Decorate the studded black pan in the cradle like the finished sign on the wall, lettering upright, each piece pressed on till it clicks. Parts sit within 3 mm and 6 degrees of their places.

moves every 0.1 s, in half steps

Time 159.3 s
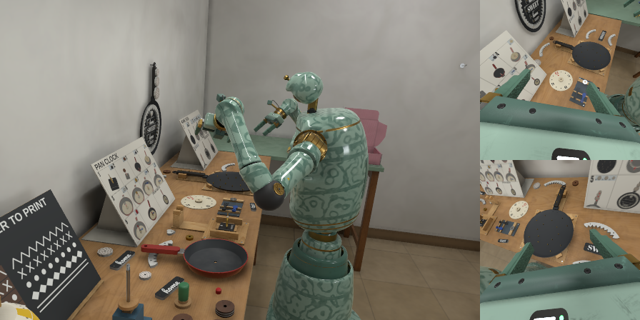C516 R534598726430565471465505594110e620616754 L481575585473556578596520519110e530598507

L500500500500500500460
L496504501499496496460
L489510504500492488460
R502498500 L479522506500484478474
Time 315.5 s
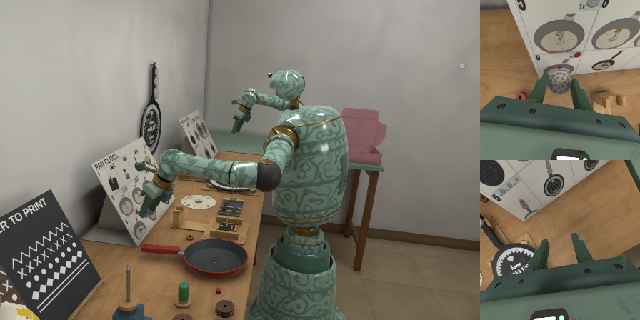C516 R503608759470594515545500589044e587569777 L433633539459589519542500591043e526585511

L518500608e480496505
L519500606
L519500606500500500500
L517500607
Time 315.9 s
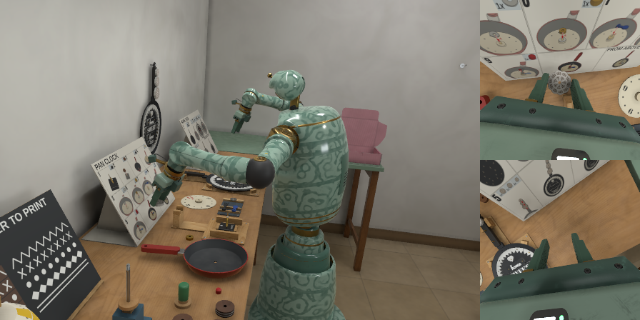C516 R503608759470594515545500589044e587569777 L437633562459589519542501591043e520583512

L514500605
L514502605
L514502605
L515500607
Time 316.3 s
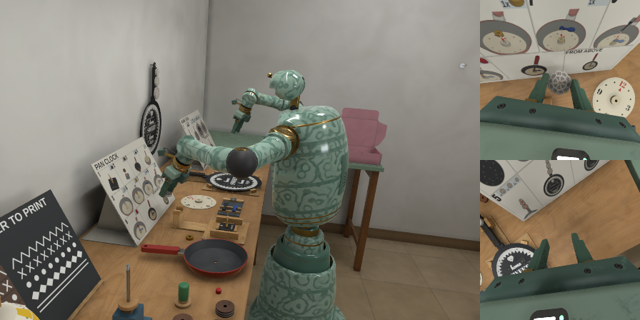C516 R503608759470594515545500589044e587569777 L440634586459589519542500591043e506578518

L515500607e421472552
L514502605e420470562
L514502605e421474571
L514504605e423480583
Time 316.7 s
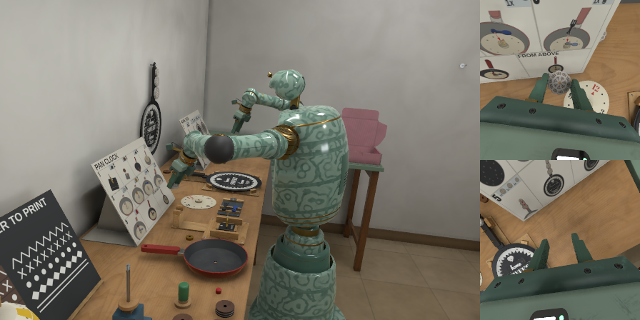C516 R503608759470594515545500589044e587569777 L443634609459589519542501591043e488572532

L510502605e430484589
L508502605e437488591
L508506605e444490599
L504506607
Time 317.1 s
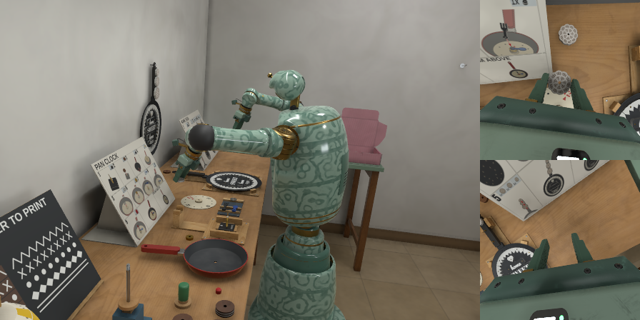C516 R503608759470594515545500589044e587569777 L445635633459589518542500591043e474569553

L504506607
L504506605
L502506606
L502506606
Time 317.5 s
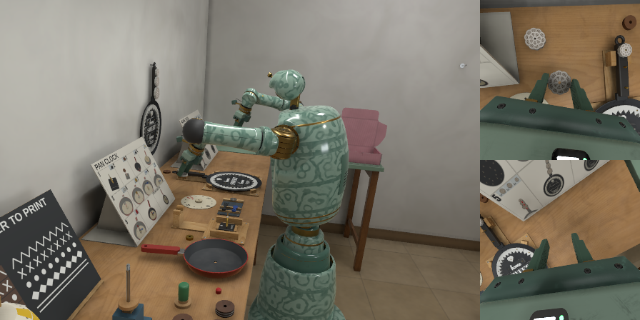C516 R503608759470594515545500589044e587569777 L445637656459589518542501591043e467570577

L502508606
L500506606503502501500
L501504604
L500504602e517508600
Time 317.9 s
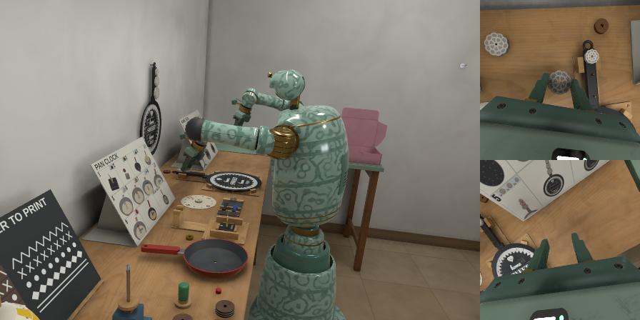C516 R503608760470594515545500589044e587569777 L446639680459589519543500590043e467573599

L504506594
L503504580
L502508552
L501512525
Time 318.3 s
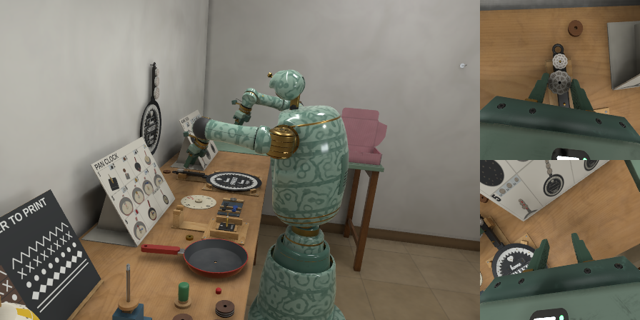C516 R503608760470594515545500589044e587569777 L447641698459589519543500590043e472575617

L498508507
hold
L499498498
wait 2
L499504498500500500490
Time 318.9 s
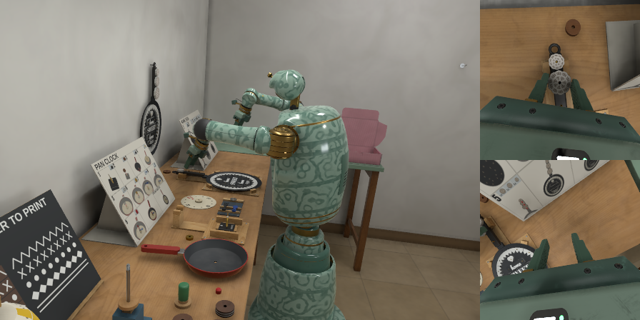C516 R503608760470594515545500589044e587569777 L447642699459589520543500590043e472576618

L500510500
L500512500
L500512500
L502510499
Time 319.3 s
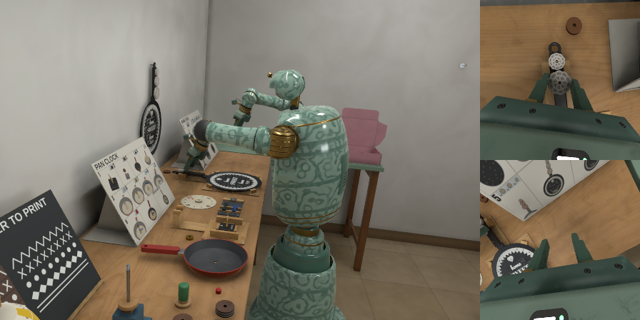C516 R503608760470594515545500589044e587569777 L446645699459589520543500590043e472578618

L502508499
L501508497
L499510498
hold
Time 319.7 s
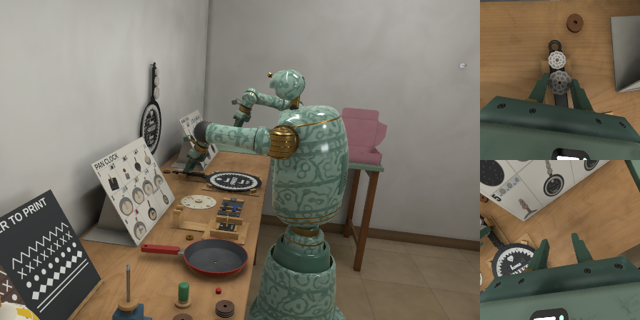C516 R503608760470594515545500589044e587569777 L447647699459589520543500590043e472579618

hold
hold
L500504500
L498510501
L496516501
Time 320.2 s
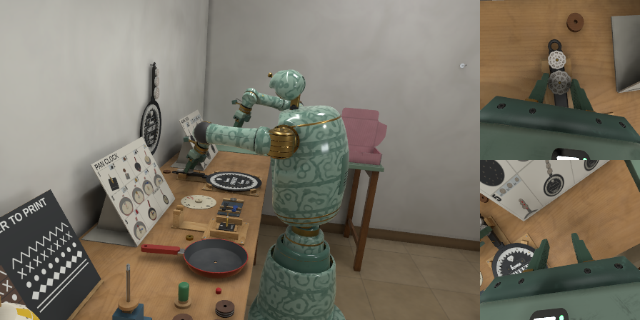C516 R504607759469594515545500589044e587569777 L447647699459589520543500590043e472580618

L496522501
hold
hold
L496510499
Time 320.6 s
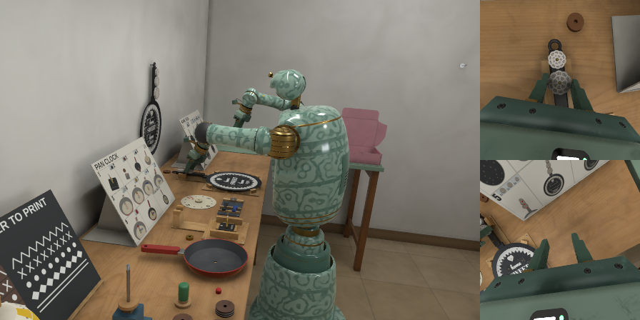C516 R504607759469594515545500589044e587569777 L447647699458589520543500590043e473580618

L497500499
L499496498
L500494500
hold
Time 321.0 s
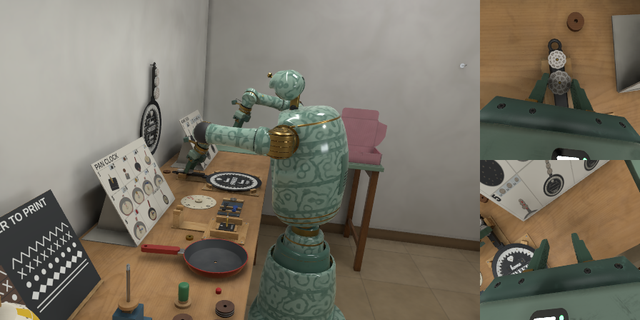C516 R503608760470594515545500589044e587569777 L447647699459589520543500590043e472580618

hold
hold
L499494498500500500530
hold
hold
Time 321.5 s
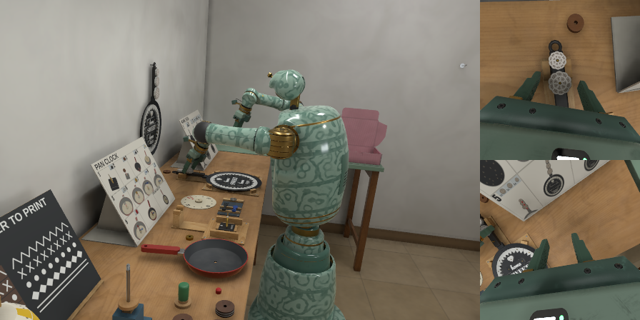C516 R503608760470594515545500589044e587569777 L446647699459589520543500590073e472579618

hold
L500498500
L502486499
L498472494500498500500
L483466470500486500500
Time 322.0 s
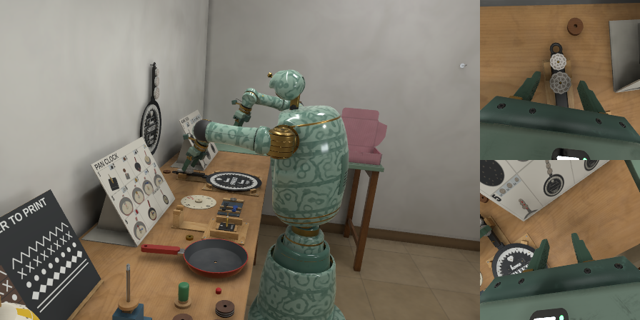C516 R503608760470594515545500589044e587569777 L446643697458589519541500591073e472578617

L465468443499476498500
L453480423499470498500
L448490414499468498500
L447498413497470499500
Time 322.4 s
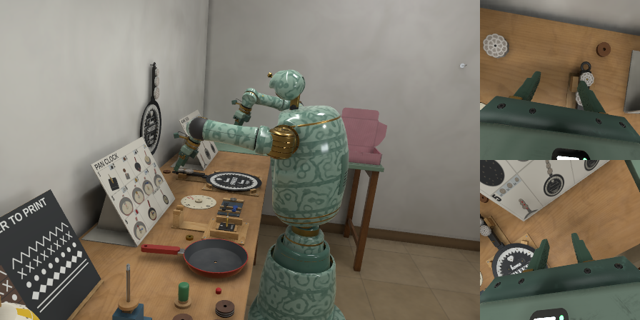C516 R503608760470594515545500589044e587569777 L435639680457590509519500598073e469574607

L447498413497470499500
L447500413499468498500
L447500411499468498500
L449506412499468498500
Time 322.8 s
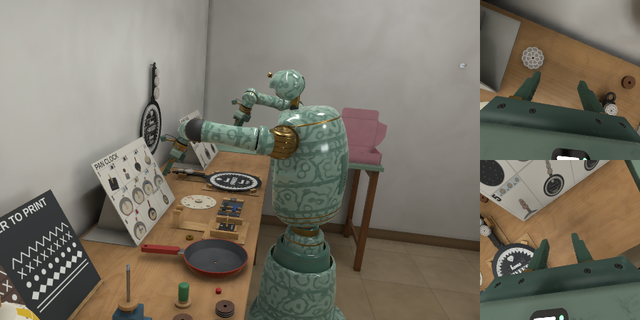C516 R503608760470594515545500589044e587569777 L423639661457590498496500600073e466573596

L453512417499468498500
L461526431500472500500
L468538448500476500500
L483536470498484501500
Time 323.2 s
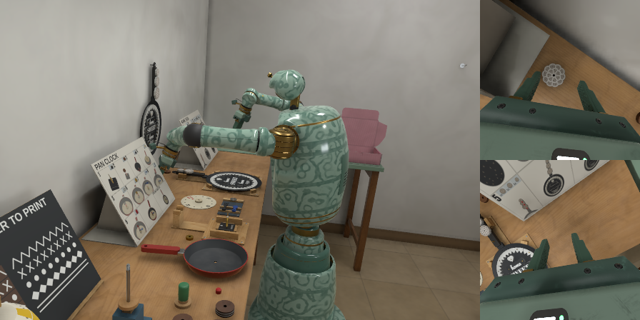C516 R503608759470594515545500589044e587569777 L415646647459591490476500597073e466576589

L495526487498490501500
L501512497
L502504499
hold
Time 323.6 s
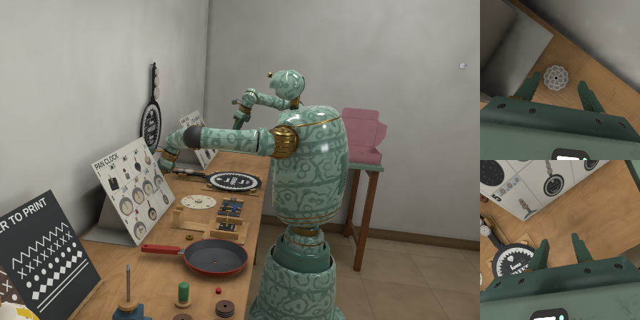C516 R503608759470594515545500589044e587569777 L415649647459591488473500596073e466579590

hold
hold
L498506494
L496516489
L496528489502498499500
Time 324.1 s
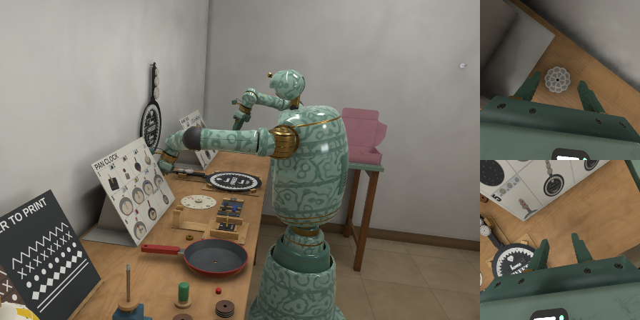C516 R503608760470594515545500589044e587569777 L415651645459591488473500596073e466580589

L497532492
L499526496
L500514500
L502506499
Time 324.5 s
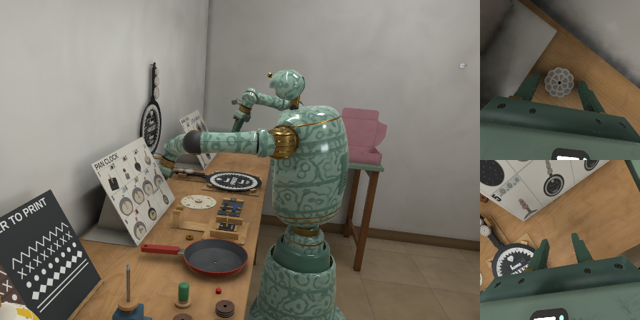C516 R503608760470594515545500589044e587569777 L414656645460591489472500596073e466583589

hold
hold
L500498500500500500477
hold
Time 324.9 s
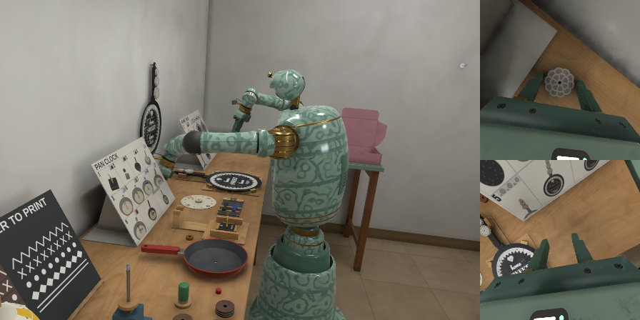C516 R503608760470594515545500589044e587569777 L414656645460591489472500596055e466583589

hold
hold
L502492499
L500478500500500500495
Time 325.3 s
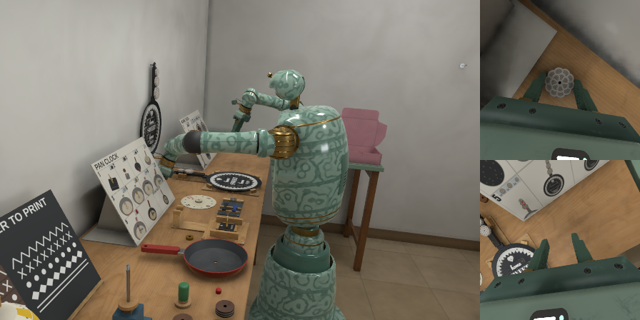C516 R503608760470594515545500589044e587569777 L414655645460591489472500596054e466583589

L503454508500502500500
L506430521
L517430543498502501500
L532446567498504501500
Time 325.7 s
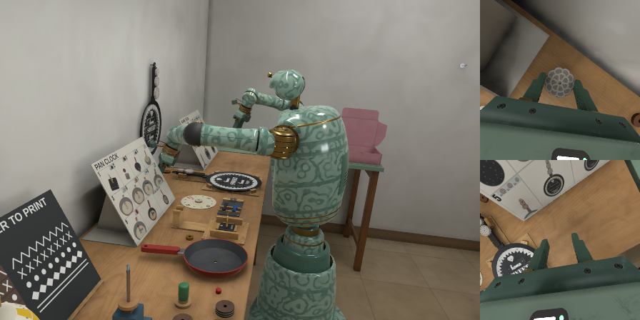C516 R503608759470594515545500589044e587569777 L417642652459591489474500597054e466576591

L546468581
L556486584500502500500
L561494582502504499500
L568498578502504499500
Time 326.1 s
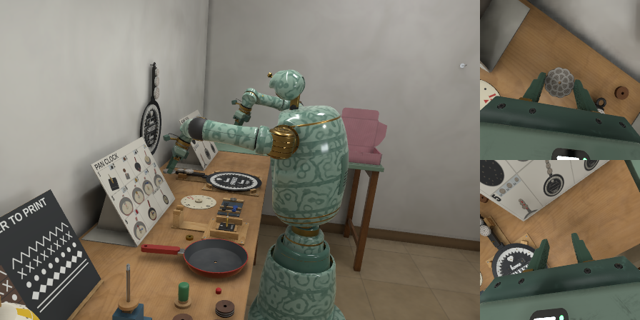C516 R503608760470594515545500589044e587569777 L429639670459591490477500597054e468574605

L574500571
L577500566500504500500
L581498565
L582498562500504500500
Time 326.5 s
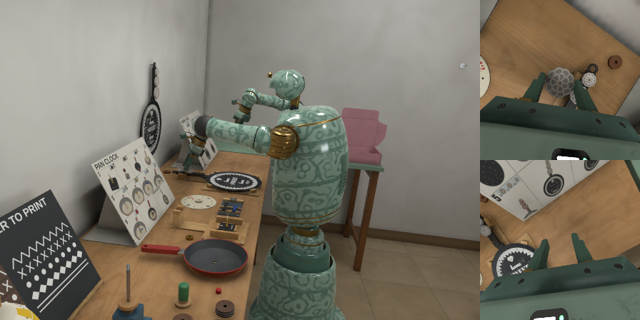C516 R503608760470594515545500589044e587569777 L446639685459591491479500598054e472573618

L578500557
L568504552500502500500
L551508541
L530510523
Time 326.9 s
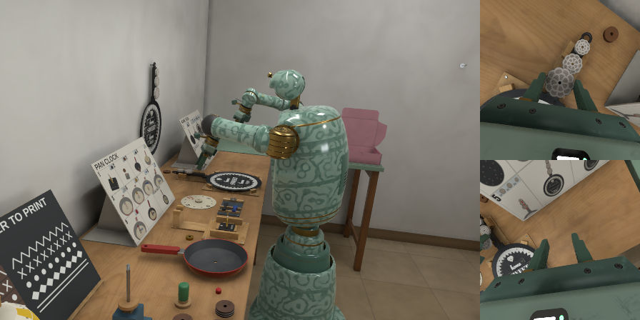C516 R503608760470594515545500589044e587569777 L459641695458590491480500598054e478574629

L512510509502502499500
hold
hold
hold
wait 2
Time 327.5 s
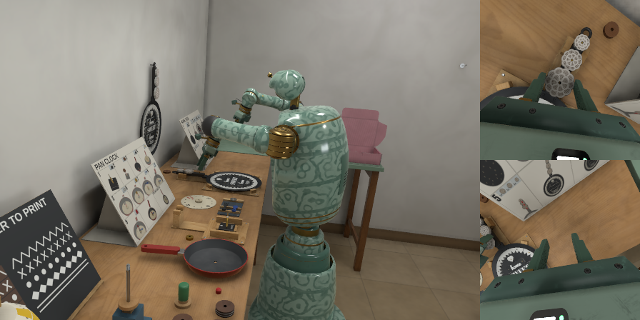C516 R503608760470594515545500589044e587569777 L460642696459591492481500598054e479575630

L503506501500498500490
L503514503
L501516502
L499514498
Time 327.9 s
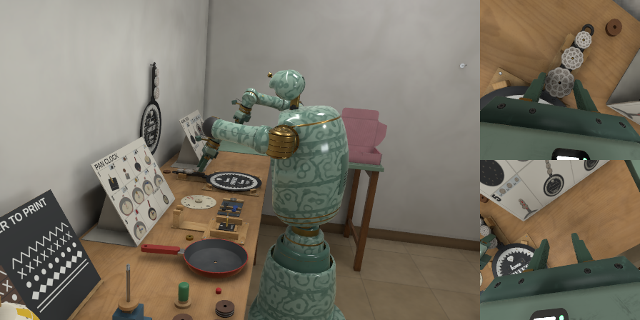C516 R503608760470594515545500589044e587569777 L460644697459591492480500598054e480577631

L499512498
L500510500
L502508499
L502508499
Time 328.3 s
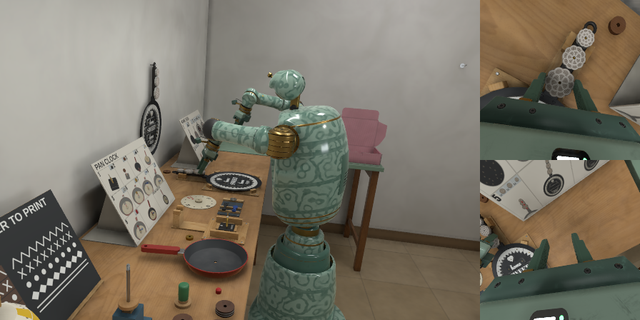C516 R503608760470594515545500589044e587569777 L460647696459591492480500598054e480579631

L500504500
hold
hold
L500506500
L497512499
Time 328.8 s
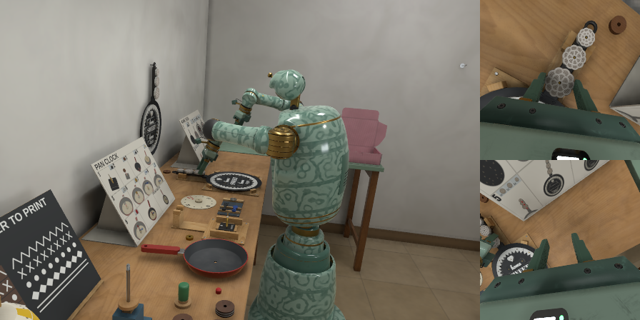C516 R503608759470594515545500589044e587569777 L460647696458591492480500598054e480579631

L497518499
L497522497
L495522498
L496520499499500498500
L497510499
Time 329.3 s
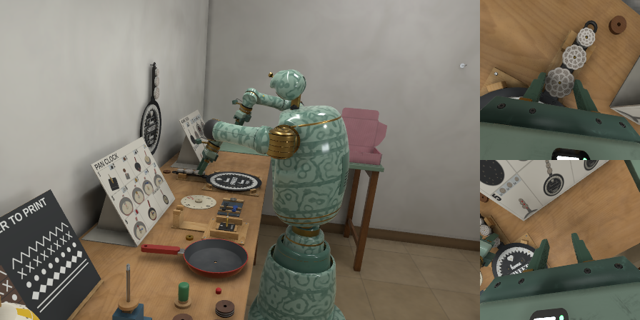C516 R504607759469594515545500589044e587569777 L460648696458590492480500598054e480579632

L500502500
L500498500
L500496500
L500494500
hold
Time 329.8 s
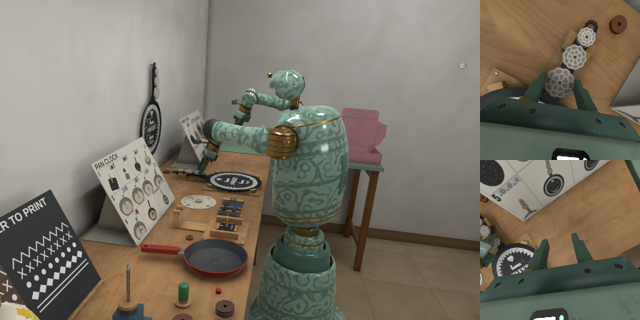C516 R503608760470594515545500589044e587569777 L460648696459591492480500598054e480579631

hold
L500494500500500500510
L500494500500500500507
hold
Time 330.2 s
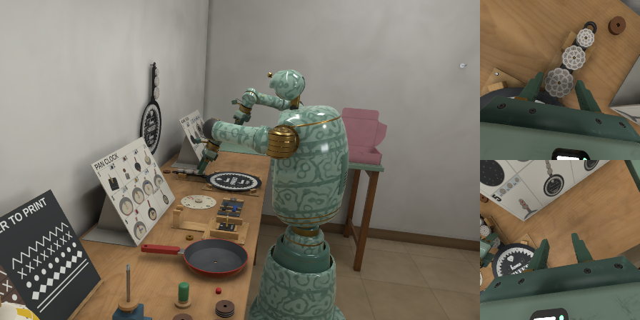C516 R503608760470594515545500589044e587569777 L460647697459591492480500598061e480578631

hold
L502492499
L502478499
L500454494499506498500
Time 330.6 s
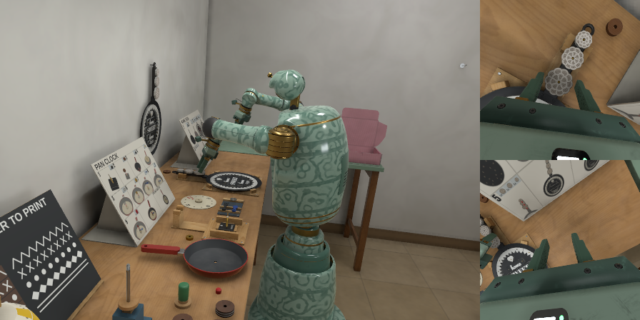C516 R503608760470594515545500589044e587569777 L460644697459591492481500598061e480577631

L498428482499512498500
L494422460501518497500
L493436434501520496500
L490458412499520496500
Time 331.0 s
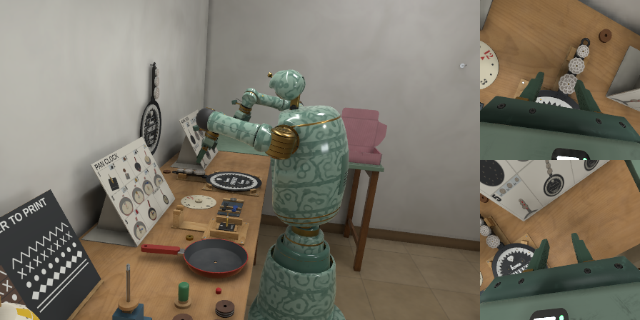C516 R503608760470594515545500589044e587569777 L459629686460592498494500600061e474566619

L488480400499522496500
L488494396500522494500
L488500394498520494500
L489502393499520496500
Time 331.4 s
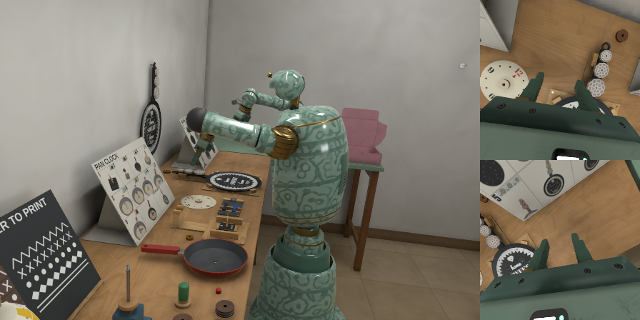C516 R503608760470594515545500589044e587569777 L456627663463593504511500599061e467563594

L489502393499522496500
L490500400499520496500
L492500412499516496500
L493502432497512497500
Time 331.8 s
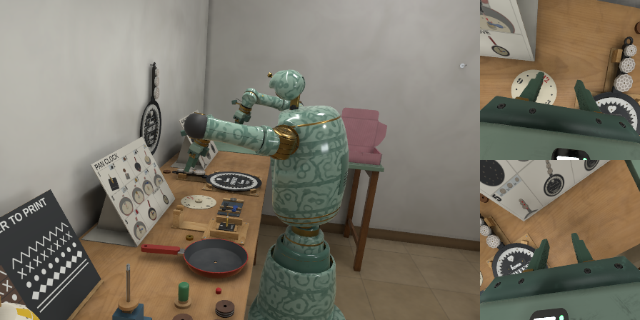C516 R503608759470594515545500589044e587569777 L454627643466594509525500597061e469563569

L495502455497510497500
L498500475
hold
hold
